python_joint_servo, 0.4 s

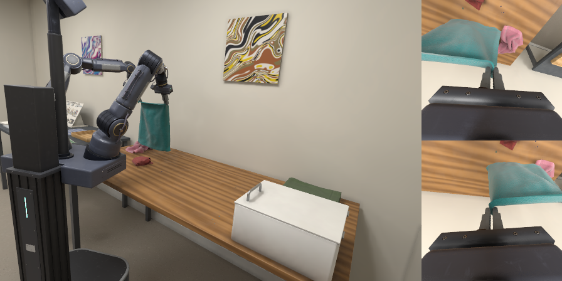R joints 20 16 36 84 -41 66 30, 543 -269 425, 41 -7 -91, 17 99 0, 5. L joints -28 43 18 60 -41 72 37, 581 -50 426, 42 -7 -91, 17 99 0, 5. Torso joints 593. Base. Camera -897 -864 550, 96 18 -23, 21 -98 8
right.servo_j([0.353, 0.286, 0.627, 1.464, -0.716, 1.160, 0.517])
right.gripper.move(0.005)
left.servo_j([-0.486, 0.745, 0.311, 1.050, -0.721, 1.260, 0.640])
left.gripper.move(0.005)
torso.move(0.593)
base.move(0.000, 0.000, 0.000)

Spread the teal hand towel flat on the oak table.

right.servo_j([0.353, 0.286, 0.626, 1.464, -0.719, 1.161, 0.517])
left.servo_j([-0.487, 0.745, 0.309, 1.050, -0.723, 1.261, 0.641])
